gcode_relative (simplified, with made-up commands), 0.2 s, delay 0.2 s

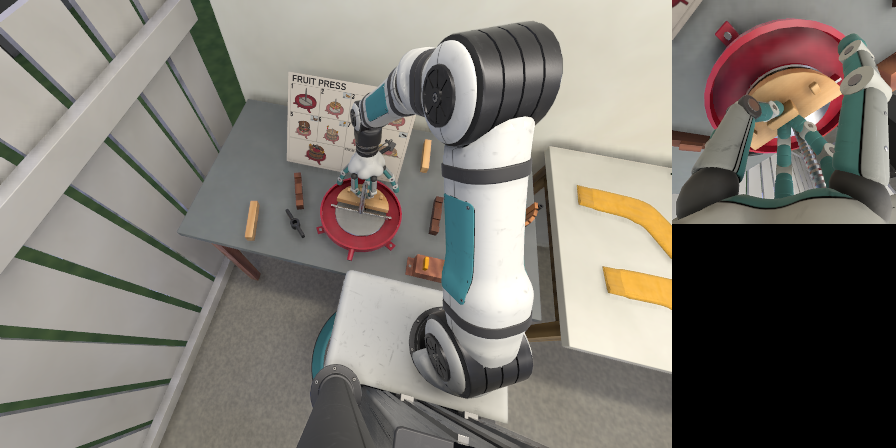R 462 219 113, -23 -12 -97, -97 3 23, 10, tips 0 -15 146, 89 -29 145, 7 10 145, -7 10 146, -89 -29 145. Base. Camera 2 203 843, 41 10 -91, 24 -97 0

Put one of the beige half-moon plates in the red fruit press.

G91 G1 X0.6 Y0.5 Z-5.9 A-0.2 B0.5 C0.0 S0.0
